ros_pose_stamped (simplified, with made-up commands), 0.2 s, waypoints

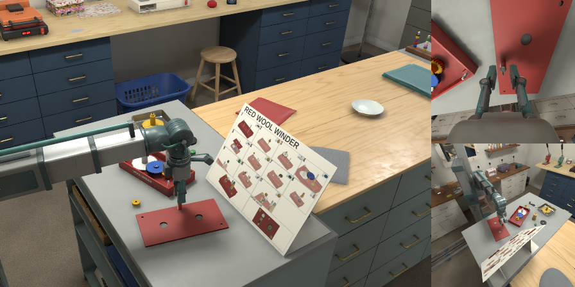R 153 -671 65, 0 0 -100, -99 -13 0, 27. Base. Camera -911 -515 986, 80 -20 -56, -22 -98 4
pose: {position: {x: 0.1532, y: -0.6711, z: 0.0652}, orientation: {x: -0.750, y: 0.661, z: 0.000, w: 0.000}}
gripper: {position: 0.0268}
base: {forward: 0.0000, left: 0.0000, turn_left: 0.000}

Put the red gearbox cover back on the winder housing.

pose: {position: {x: 0.1531, y: -0.6707, z: 0.0343}, orientation: {x: -0.750, y: 0.661, z: 0.001, w: -0.002}}
